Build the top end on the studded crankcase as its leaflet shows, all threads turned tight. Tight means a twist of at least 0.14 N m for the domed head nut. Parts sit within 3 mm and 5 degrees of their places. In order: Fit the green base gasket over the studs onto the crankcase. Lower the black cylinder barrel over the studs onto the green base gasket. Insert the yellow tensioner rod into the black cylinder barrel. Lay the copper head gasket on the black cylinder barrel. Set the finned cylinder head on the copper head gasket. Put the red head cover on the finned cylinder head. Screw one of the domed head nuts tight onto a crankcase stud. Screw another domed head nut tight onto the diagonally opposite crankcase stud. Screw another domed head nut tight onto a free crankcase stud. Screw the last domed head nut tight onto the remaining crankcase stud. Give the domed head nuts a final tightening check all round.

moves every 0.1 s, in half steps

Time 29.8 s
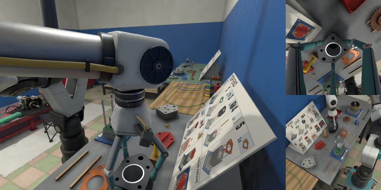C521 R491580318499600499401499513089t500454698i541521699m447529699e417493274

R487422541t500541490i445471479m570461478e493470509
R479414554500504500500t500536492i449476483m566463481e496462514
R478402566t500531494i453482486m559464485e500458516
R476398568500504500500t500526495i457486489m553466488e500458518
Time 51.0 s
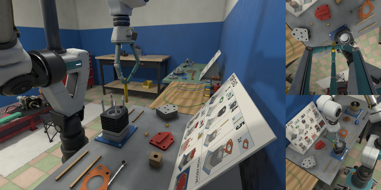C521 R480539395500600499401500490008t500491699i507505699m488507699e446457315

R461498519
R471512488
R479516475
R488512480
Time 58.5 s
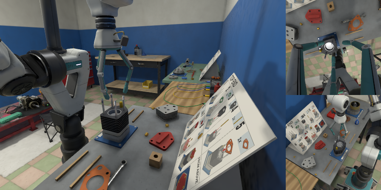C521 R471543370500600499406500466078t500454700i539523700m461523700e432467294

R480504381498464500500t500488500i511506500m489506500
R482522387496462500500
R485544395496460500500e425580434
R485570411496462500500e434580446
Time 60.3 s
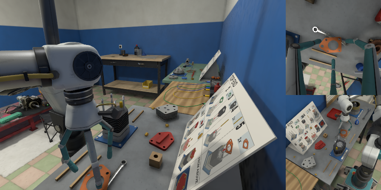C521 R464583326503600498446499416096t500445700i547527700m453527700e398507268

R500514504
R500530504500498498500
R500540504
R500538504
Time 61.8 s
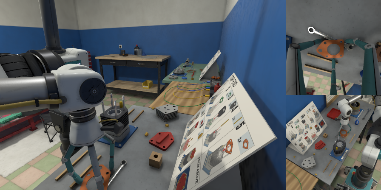C521 R465594327504600497447500415095t500445700i547527700m455527699e399510267

hold
Rm492502500
hold
Rm491503500
hold
R498500504m490503500
R498502504
Rm489503500
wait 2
Rt500506500i495497500m502498501
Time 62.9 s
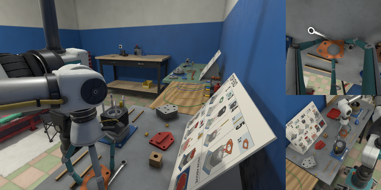C521 R465594327504600497447499415096t500445700i547527700m454527699e399510267

Rt500511500i491495500m504497501
Rt500505500i496498500m504497500
Rm504497500
R500500502m504497500
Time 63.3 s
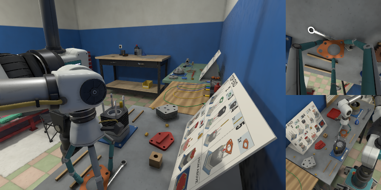C521 R464594327504600497447500415086t500451700i543525700m458525699e399511267

Rt500504500i496497500
Rt500509499i489494499m508495499
hold
Rt500508499i490494499m509494499
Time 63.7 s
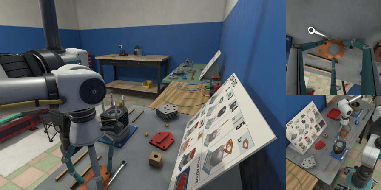C521 R464594327504600497447500415078t500455699i539523699m459524699e399510267

Rt500507500i492495500m511493499
Rt500507500i490494499m512493499
Rt500508499i489493498m514492498
Rt500509499i487492498m516491498
Rt500510499i486491498m517490498
R500498502
R500490502i487492498m516490498
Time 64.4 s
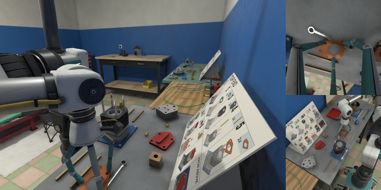C521 R464594327504600497447500415077t500457699i539522699m459524700e399511267

R500482502t500509499m516491498
R500472502m515491498
R500466504t500509499i487493498
R500462504
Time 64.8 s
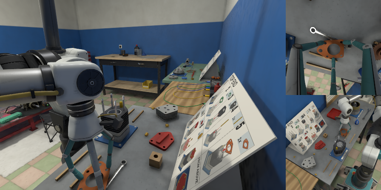C521 R465590327505600497447500415077t500456699i539522699m460524700e398510267

R500468504
hold
R500492502
hold
hold
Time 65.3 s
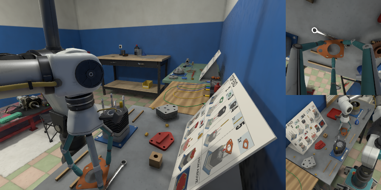C521 R465586327504600497447500415077t500456699i539522699m460524700e398509268

R501478512500504500500e498488502
R501456522500506502500e510476503
R504430537500510502500e525462509
R505412545501514504500e531454512
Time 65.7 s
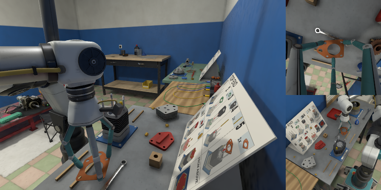C521 R465582329504600497445500417077t500456699i539522699m460524700e401504269

R506400551502518502500
R506398553501518504500
R506396553501518504500
R506398553501518504500e535442526
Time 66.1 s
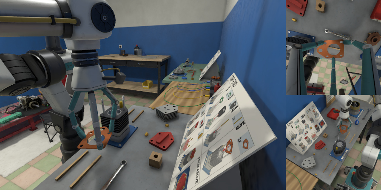C521 R466564337502600498436499423077t500456699i539522699m460524700e409493272

R507400557502518502500e533438530
R506408565502520502500e536438535
R508432582502520502500e547440540
R510460596501518504500
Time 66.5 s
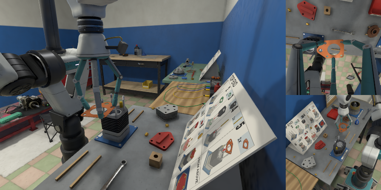C521 R467545350499600498426499432077t500456699i539522699m460524700e418481279

R513482608501518504500
R512492612502518502500
R512498614502518502500e573454565
R511502608502516502500e564458566
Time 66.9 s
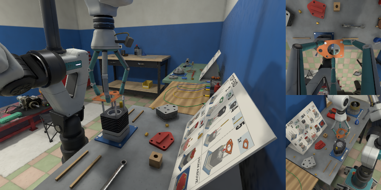C521 R469543367497600499420497440077t500456699i539522699m460524700e433471291

R508512586502514502500
R503520557502510500500
R501516528
hold
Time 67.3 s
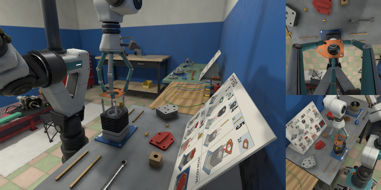C521 R471546382496600499415496447077t500456699i539522699m460524700e441466300

hold
R500498502502500500500
hold
hold
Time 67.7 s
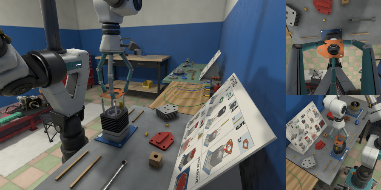C521 R471546382496600501415497447077t500456699i539522699m460524700e441467300

hold
R496504501
R496508501502500500500
R496510501
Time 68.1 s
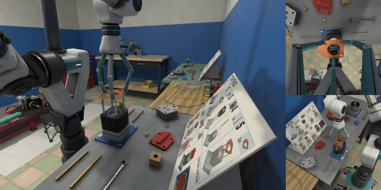C521 R471547382496600501415497447077t500456699i539522699m460524700e441467299

R498510502
R498508504
R500508504
R500508504
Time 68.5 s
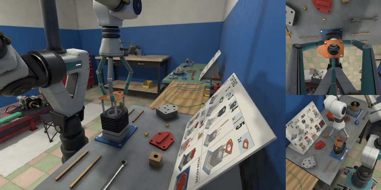C521 R470549382496600502415497447077t500456699i539522699m460524700e441468299

R500508502
R500510502
R498510502
hold
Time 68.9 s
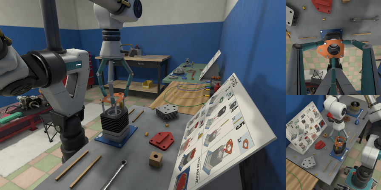C521 R471551382496600502415498447077t500456699i539522699m460524700e442469298

R498502504
hold
hold
hold
R498512502
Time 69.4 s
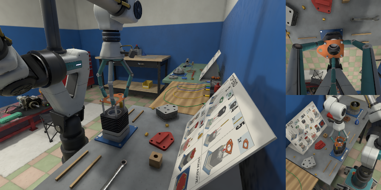C521 R471552382496600502415498447077t500456699i539522699m460524700e442469298

R498528502
R500538502
R500536502e506510497
R498530502e504508497
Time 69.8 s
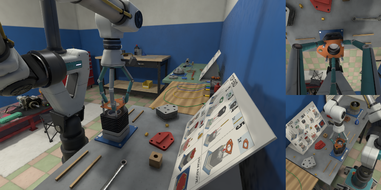C521 R471558382496600502415497447077t500456699i539522699m460524700e444471298

R498524502
R498526504
R498528502
R498526502
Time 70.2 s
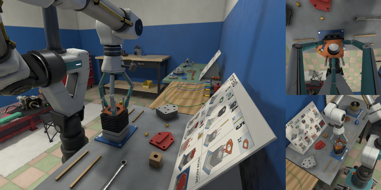C521 R470564382496600502415497447077t500456699i539522699m460524700e446473298

R498520502
R498512504
Rt500510499i486493498m516491497
hold
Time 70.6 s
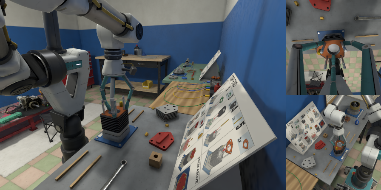C521 R471566382496600502415498447062t500458699i534521698m474515697e447474298

Rt500512499i489492499m504497500
Rt500509500i494495500m499500501
Rt500508500i496495500m497502501
Rt500506500i497496501m495503501
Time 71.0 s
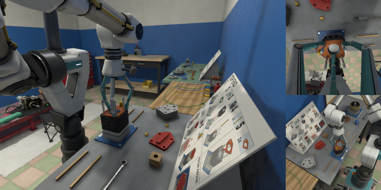C521 R471566382496600502415498447062t500459699i534522699m474515698e447474298

Rt500505500i498497501m495503501
Ri497497500m496502501
R496500501t500504500
Ri496497500m498501500
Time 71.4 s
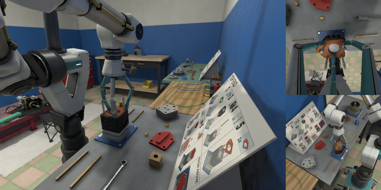C521 R471566382496600502415498447067t500458699i536522699m469518699e447474298

Rt500504500i497497500
Rt500502500i498499500
Rt500501500i500500501m501499500
Rt500499500i501501501m501500500
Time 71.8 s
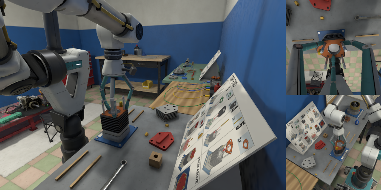C521 R471566382496600503415498447068t500457699i537521699m468518699e447474298

Rt500498500m499501500
Rt500498500i502501500m498501500
Rt500497500i503502500m496502500
Rt500491500i508504500m488507500
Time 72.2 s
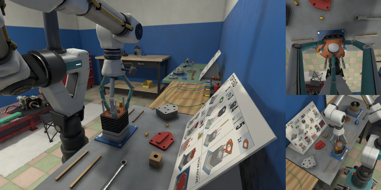C521 R470566382496600502415497447073t500454699i539523699m467519699e447474298

Rt500490500i508504500m487508500
Rt500494501i506503501
hold
Rt500501500
Rm499500501
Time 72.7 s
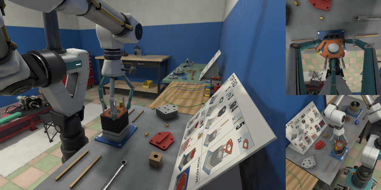C521 R470566382496600502415498447094t500447699i546527700m453527700e447474298

hold
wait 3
R500486504
R500466504498500498500
R500436504497500496500
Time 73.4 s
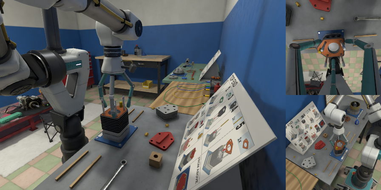C521 R471562382497600501415498447094t500447699i546527700m453527700e446473298

R498410504497500496500e462462501
R498408504497500496500
R498422504
R500450504
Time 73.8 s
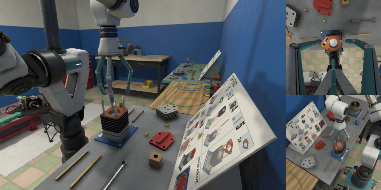C521 R470547382499600500415499447094t500447699i546527700m453527700e440466300

R500474502
hold
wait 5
R500498504
R507490509500504500500t500494501i505503500m495503500
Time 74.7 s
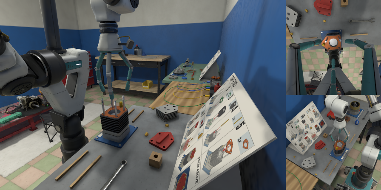C521 R470545382499600500415499447094t500447699i546527700m453527700e439466300

R520482519500512498500t500491501i507504500m493504500
R548484538500526498500t500493500
R572492557498540500500
R590498569498550500500e555474579
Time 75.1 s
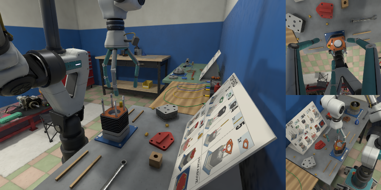C521 R478543387499600500409499459109t500439700i553530700m447531700e444463306

R598500574498554500500e554476585
R596506574500554498500e554484585
R594516574500554498500e555494581
R588536567500556498500e555504579
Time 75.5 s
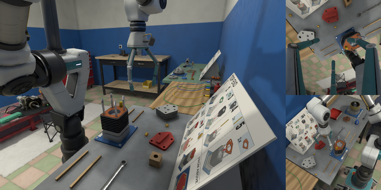C521 R496545400499600499400499493110t500439699i553530700m447531700e455459323

R583556563500558498500e555512577
R576572558500556498500
R572578555500556496500
R568582555500554498500
